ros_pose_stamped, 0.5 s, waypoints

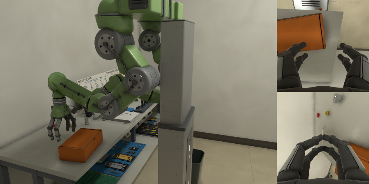R 457 -114 188, 77 13 -62, -62 -10 -78, 0, tips 19 -5 145, 18 5 145, -18 5 145, -18 -5 145. L 400 168 146, 0 0 -100, 0 100 0, 90, tips 18 53 147, 18 -53 146, -18 -53 147, -18 53 146. Base. Camera -301 928 596, 36 -90 -25, -93 -37 -2
right_pose: {position: {x: 0.4569, y: -0.1140, z: 0.1883}, orientation: {x: -0.688, y: 0.582, z: -0.279, w: 0.332}}
right_gripper: {position: 0.0000}
right_thumb: {thumb_x: 0.0186, thumb_y: -0.0048, thumb_z: 0.1452}
right_index: {index_x: 0.0184, index_y: 0.0053, index_z: 0.1450}
right_middle: {middle_x: -0.0184, middle_y: 0.0051, middle_z: 0.1448}
right_ring: {ring_x: -0.0184, ring_y: -0.0050, ring_z: 0.1453}
left_pose: {position: {x: 0.4004, y: 0.1677, z: 0.1457}, orientation: {x: 0.002, y: -1.000, z: 0.001, w: 0.002}}
left_gripper: {position: 0.0902}
left_thumb: {thumb_x: 0.0182, thumb_y: 0.0534, thumb_z: 0.1470}
left_index: {index_x: 0.0184, index_y: -0.0528, index_z: 0.1464}
left_middle: {middle_x: -0.0184, middle_y: -0.0526, middle_z: 0.1467}
left_ring: {ring_x: -0.0184, ring_y: 0.0530, ring_z: 0.1462}
base: {forward: 0.0000, left: 0.0000, turn_left: 0.000}

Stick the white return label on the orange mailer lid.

right_pose: {position: {x: 0.4574, y: -0.1147, z: 0.1879}, orientation: {x: -0.686, y: 0.580, z: -0.283, w: 0.335}}
right_thumb: {thumb_x: 0.0186, thumb_y: 0.0171, thumb_z: 0.1321}
right_index: {index_x: 0.0184, index_y: -0.0210, index_z: 0.1298}
right_middle: {middle_x: -0.0184, middle_y: -0.0220, middle_z: 0.1287}
right_ring: {ring_x: -0.0184, ring_y: 0.0279, ring_z: 0.1218}
left_pose: {position: {x: 0.4002, y: 0.1663, z: 0.1461}, orientation: {x: 0.002, y: -1.000, z: 0.000, w: 0.002}}
left_gripper: {position: 0.0896}
left_index: {index_x: 0.0184, index_y: -0.0525, index_z: 0.1465}
left_middle: {middle_x: -0.0184, middle_y: -0.0525, middle_z: 0.1468}
left_ring: {ring_x: -0.0184, ring_y: 0.0534, ring_z: 0.1459}
base: {forward: 0.0153, left: 0.0192, turn_left: -0.001}
